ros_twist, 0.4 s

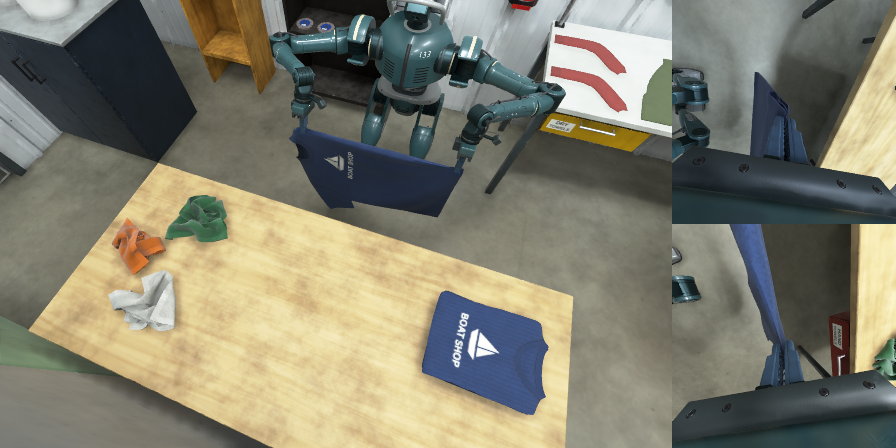R 455 -308 949, 27 0 -96, 96 1 27, 4. L 447 300 953, 26 0 -97, 97 0 26, 3. Base. Camera 1288 176 1936, -43 -19 -88, -36 93 -3

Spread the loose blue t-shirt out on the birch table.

right_twist: {linear: {x: 0.001, y: 0.002, z: -0.001}, angular: {x: 0.00, y: 0.00, z: 0.00}}
right_gripper: {position: 0.004}
left_twist: {linear: {x: 0.000, y: -0.001, z: -0.002}, angular: {x: 0.00, y: 0.00, z: 0.00}}
left_gripper: {position: 0.000}
cmd_vel: {linear: {x: 0.000, y: 0.000}, angular: {z: 0.000}}
